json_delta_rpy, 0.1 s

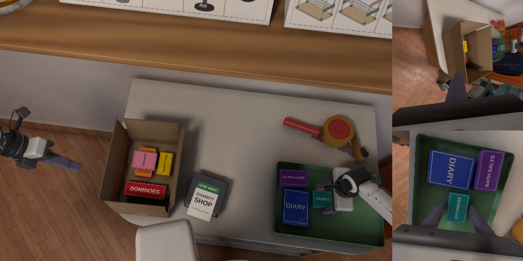R 288 -510 22, 0 0 -100, 96 -28 -1, 72. L 477 250 249, -17 -55 -82, -24 -78 58, 0. Base. Camera 124 -26 1239, 37 -8 -92, -19 -98 1

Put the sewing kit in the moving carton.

{"right": {"grip": 0.53}}
